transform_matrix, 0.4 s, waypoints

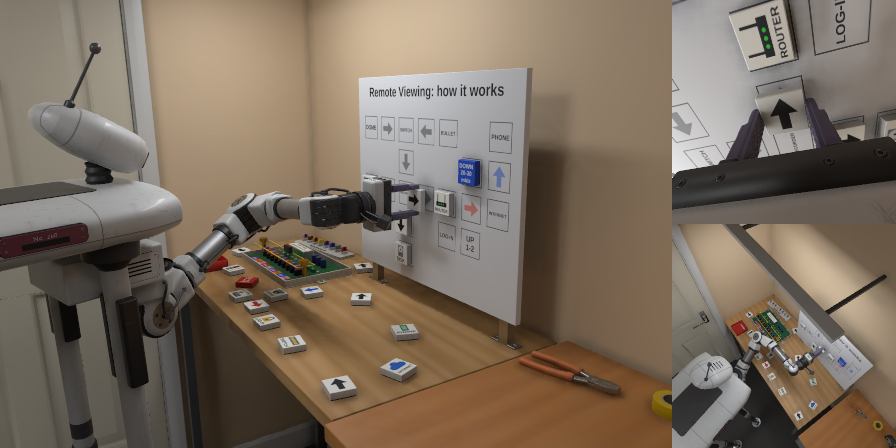R 713 -383 273, 95 -30 -1, -1 1 -100, 49. Base. Camera -317 -1136 523, 70 68 -23, 69 -72 -3
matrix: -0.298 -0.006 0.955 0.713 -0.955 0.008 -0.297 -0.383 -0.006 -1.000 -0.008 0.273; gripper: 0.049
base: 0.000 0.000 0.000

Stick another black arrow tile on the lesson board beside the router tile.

matrix: -0.298 -0.008 0.954 0.718 -0.954 0.007 -0.298 -0.384 -0.004 -1.000 -0.009 0.274; gripper: 0.041
